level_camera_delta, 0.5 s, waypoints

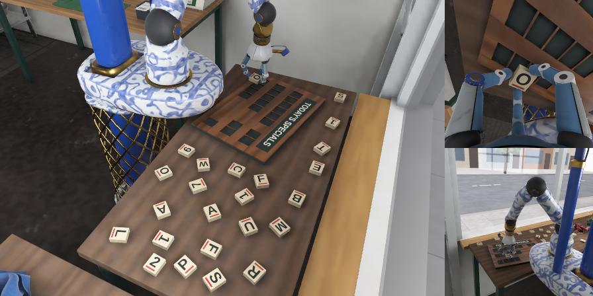R 136 710 1144, -2 99 12, -61 8 -78, 38, tips 0 -22 145, 27 12 146, -27 12 146. Base. Camera 777, 0 69 72, 100 0 0

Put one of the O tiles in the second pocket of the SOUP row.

R502501504501500500485t500500500i492499498m508499498 B500500500
